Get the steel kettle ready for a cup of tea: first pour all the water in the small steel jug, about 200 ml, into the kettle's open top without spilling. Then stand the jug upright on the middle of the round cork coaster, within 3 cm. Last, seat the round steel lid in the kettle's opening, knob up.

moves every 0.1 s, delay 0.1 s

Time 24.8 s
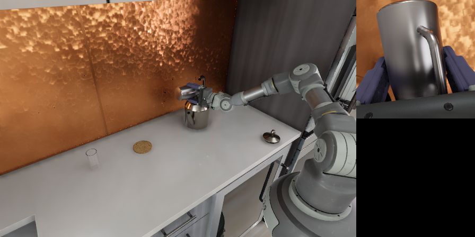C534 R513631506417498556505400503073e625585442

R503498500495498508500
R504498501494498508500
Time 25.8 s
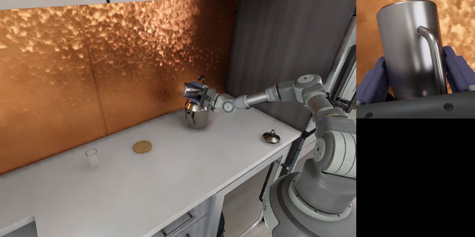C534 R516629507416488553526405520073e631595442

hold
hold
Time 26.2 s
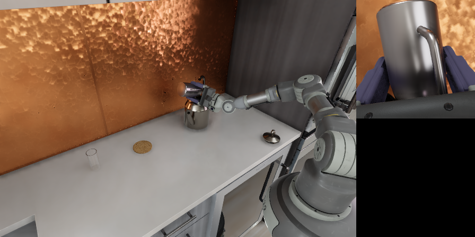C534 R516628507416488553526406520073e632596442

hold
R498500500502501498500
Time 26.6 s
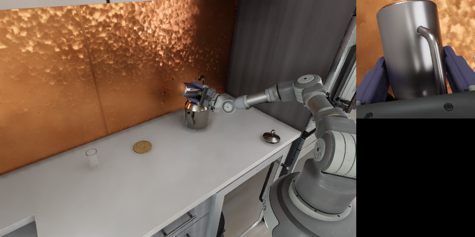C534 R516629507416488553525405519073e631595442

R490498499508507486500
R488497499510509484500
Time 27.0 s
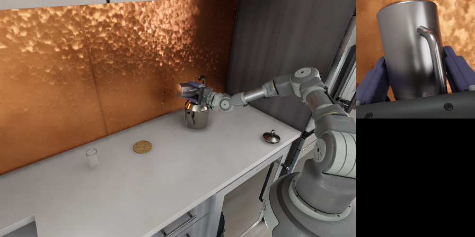C534 R512628507419496559512401509073e627588442

R485498496512509480500
R482498492513507480500
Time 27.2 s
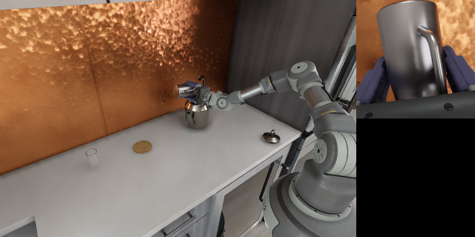C534 R510628507422500563501400502073e622582442

R477498487514504480500
R472499480515500481500
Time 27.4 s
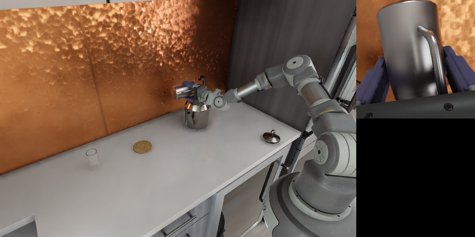C534 R507628505425504566490401495073e616576441

R468500475516496482500
R466501471516494482500
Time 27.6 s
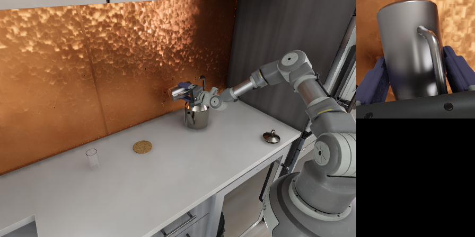C534 R501628501425507566477404484073e606570439

R465503469516492482500
R464505467516492482500
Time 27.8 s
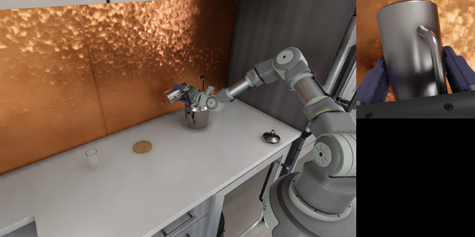C534 R497628498424509564470407477073e603569438

R464507467516491483500
R464510467515492483500
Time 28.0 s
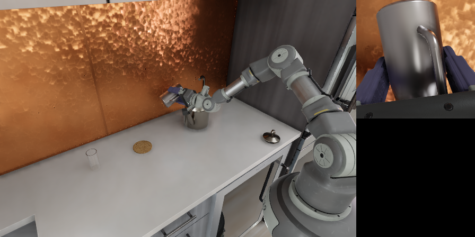C534 R491629493422511561462413467073e597566436

R464512467515492483500
R464515467515492483500
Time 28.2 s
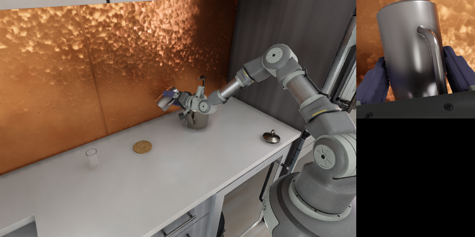C534 R486631488420513559456420458073e591564434

R464517467516491482500
R465519468516491482500
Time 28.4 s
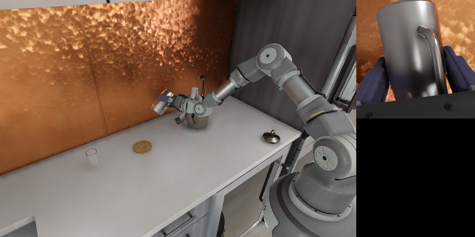C534 R480634482419516556451429450073e585563432

R465521468516491482500
R465523467515492483500
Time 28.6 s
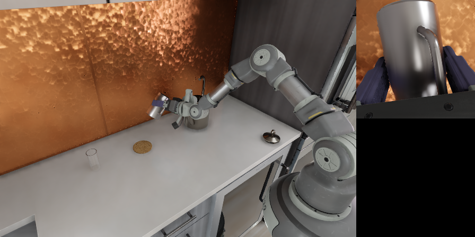C534 R474637477418520554447439441073e578563429

R465525467515492483500
R466528467515492483500
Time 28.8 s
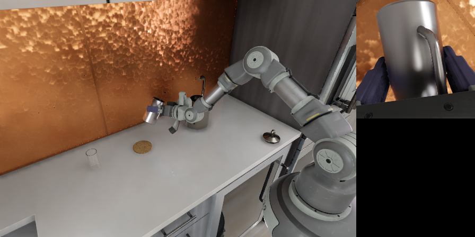C534 R467642471418524551444452432073e568564425

R467530468516492482500
R470534471516492482500
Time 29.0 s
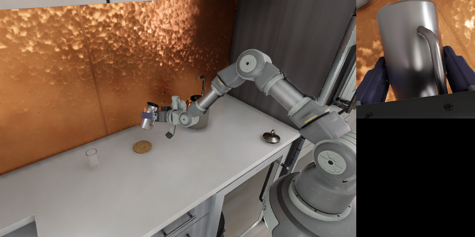C534 R461647466418528550443464426073e561566421

R474537475516493482500
R481538482516494484500
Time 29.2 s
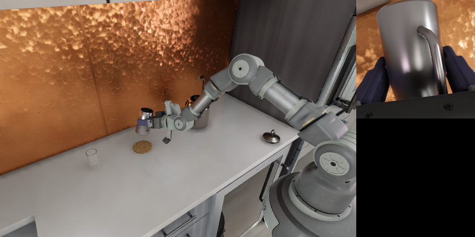C534 R457651463418531549443474422073e558567419

R488538488515495485500
R494533493513497488500
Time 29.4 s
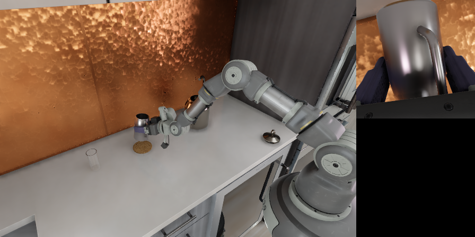C534 R454659460420535549445489418073e549572413

R498526497510498490500e484516490
R500515499
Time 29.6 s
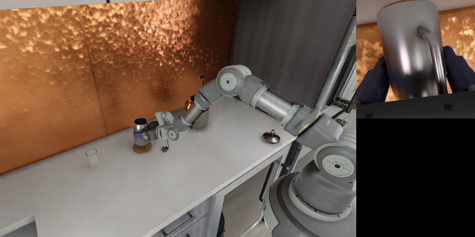C534 R453664459422536550445498416073e546574411

R501508499
hold
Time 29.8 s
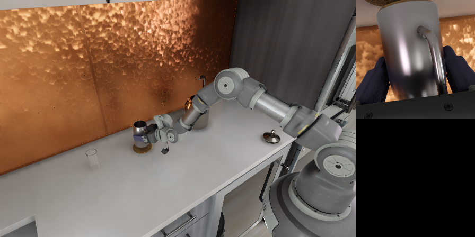C534 R453666459422537551446501416073e545575411

hold
hold
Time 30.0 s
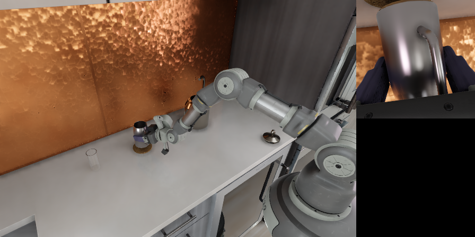C534 R453666459422537551446501416073e545576411

hold
hold
